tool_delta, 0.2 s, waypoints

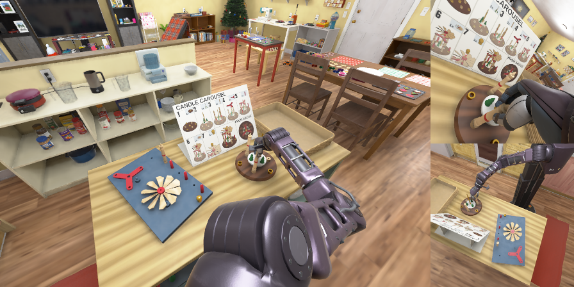R 184 553 538, 0 100 1, -7 -1 100, 9, tips 13 28 104, 20 50 105, 5 50 104, -8 35 47, -18 35 43. Base. Head -66 42. Camera 694, 0 67 74, 100 0 0

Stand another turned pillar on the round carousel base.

R500496509501500500491t503527487i497485494m500488494r500500500l501499501 B500500500
